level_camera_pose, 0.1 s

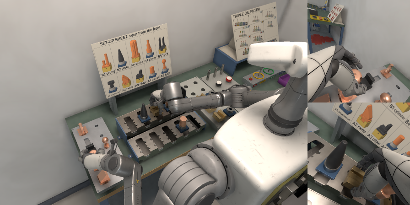R 14 869 807, 0 100 -1, -49 1 87, 46, tips 13 19 134, 26 82 135, 7 82 135, -11 47 60. L -278 876 550, -20 63 75, 97 0 26, 44, tips 14 -21 134, 26 -80 135, 7 -81 135, -11 -43 71. Base. Camera 975, 0 71 70, 100 0 0
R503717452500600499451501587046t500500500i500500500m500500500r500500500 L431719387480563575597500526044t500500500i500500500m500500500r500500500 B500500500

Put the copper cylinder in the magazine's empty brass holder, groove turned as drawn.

R503718452500600499451500587031t502531491i497484497m499486496 L431725387480563575597500526036t501496500i500504500m500504500
